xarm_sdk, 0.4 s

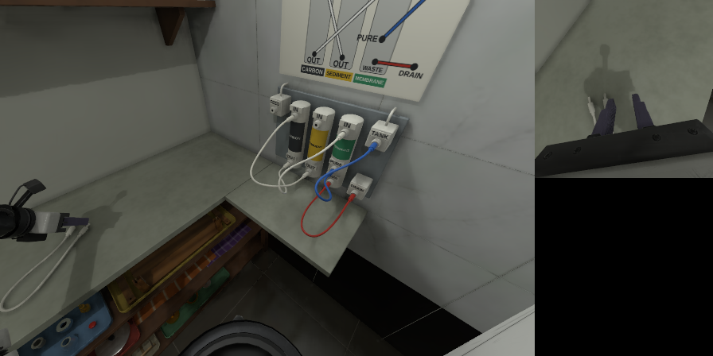R 746 387 94, 56 -23 -80, -37 -93 1, 30. Base. Head -19 41. Camera 250 -27 554, 72 -24 -66, -32 -95 0
arm.set_servo_cartesian([745.9, 387.3, 94.3, 179.3, -37.2, -21.5])
arm.set_gripper_position(229)
base.move(0.0, 0.0, 0.0)
head.move(-18.6, 41.0)

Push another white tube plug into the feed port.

arm.set_servo_cartesian([766.2, 434.7, 44.9, 179.8, -37.2, -18.7])
base.move(0.2, -0.2, 0.0)
head.move(-18.7, 41.1)
